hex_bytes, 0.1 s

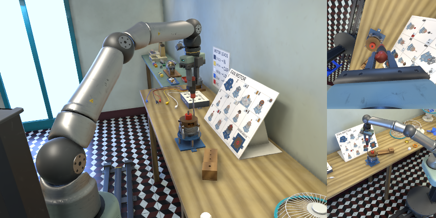R 105 335 1107, 0 100 0, 76 0 66, 31. Base. Camera 610, -2 38 93, 100 7 0

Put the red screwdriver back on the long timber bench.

80080080080180381BCDC800800800
